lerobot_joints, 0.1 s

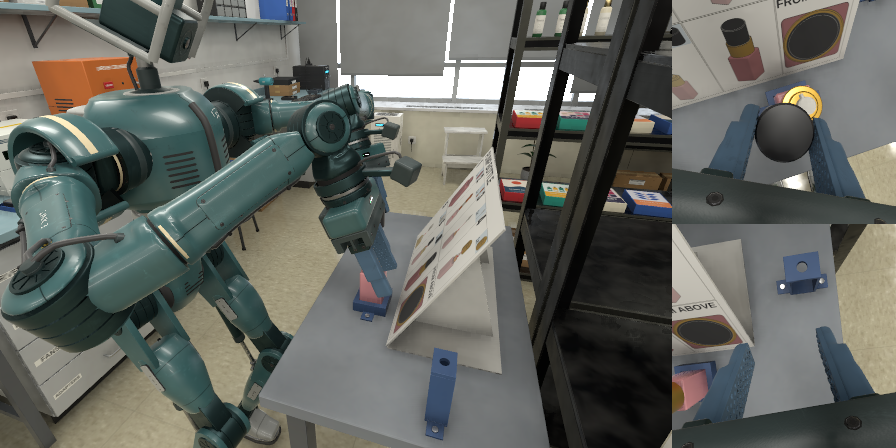R joints 81 35 -62 97 -113 98 46, 553 -157 213, 40 6 -91, 15 -99 0, 50. L joints 92 33 -79 112 -104 86 53, 473 56 200, 39 -17 -91, -43 -90 -1, 40. Torso joints 392. Base. Camera 654 -551 499, -35 81 -46, 92 39 -3
{"right_j1.pos": 81.0, "right_j2.pos": 35.5, "right_j3.pos": -61.8, "right_j4.pos": 97.4, "right_j5.pos": -113.4, "right_j6.pos": 97.5, "right_j7.pos": 45.5, "right_grip.pos": 46, "left_j1.pos": 92.4, "left_j2.pos": 32.5, "left_j3.pos": -79.3, "left_j4.pos": 111.7, "left_j5.pos": -104.1, "left_j6.pos": 85.9, "left_j7.pos": 53.3, "left_grip.pos": 36, "t1.pos": 391.6, "forward.pos": 0.0, "left.pos": 0.0, "turn_left.pos": 0.0}

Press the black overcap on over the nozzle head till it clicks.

{"right_j1.pos": 81.0, "right_j2.pos": 35.5, "right_j3.pos": -61.8, "right_j4.pos": 97.4, "right_j5.pos": -113.4, "right_j6.pos": 97.5, "right_j7.pos": 45.5, "right_grip.pos": 46, "left_j1.pos": 91.9, "left_j2.pos": 28.3, "left_j3.pos": -80.2, "left_j4.pos": 108.2, "left_j5.pos": -105.8, "left_j6.pos": 85.3, "left_j7.pos": 54.1, "left_grip.pos": 27, "t1.pos": 391.6, "forward.pos": -0.1, "left.pos": -0.1, "turn_left.pos": 0.0}
